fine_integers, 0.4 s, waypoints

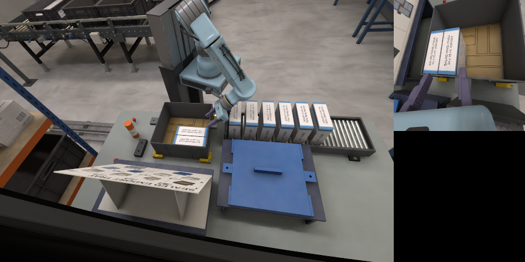R 272 -393 180, -62 -49 -61, -56 82 -10, 54. Base. Camera 569 -849 813, -38 46 -80, 85 51 -12
27233,-39256,17997,6132,-21844,4345,5417,0,0,0

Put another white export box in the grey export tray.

39988,-31976,21597,11110,-20134,6256,5418,2,0,3
